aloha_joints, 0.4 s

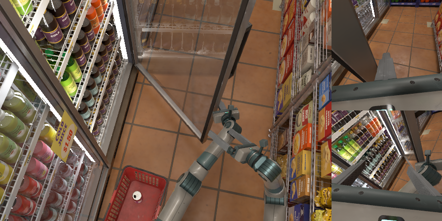R joints 66 7 -20 116 -128 96 55, 653 25 934, 58 72 -38, 43 -67 -60, 128. L joints 63 -14 -26 46 154 69 55, 950 35 635, 79 29 -54, 36 -93 5, 0. Torso joints 349. Camera 139 162 2247, 40 8 -91, 20 -98 0
[1.106, -0.250, -0.460, 0.795, 2.691, 1.203, 0.953, 0.00, 1.159, 0.127, -0.350, 2.027, -2.226, 1.681, 0.954, 1.00, 0.349]

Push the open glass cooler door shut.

[0.948, -0.168, -0.451, 1.165, 2.646, 1.432, 0.893, 0.00, 1.161, 0.126, -0.352, 2.030, -2.233, 1.685, 0.963, 1.00, 0.348]
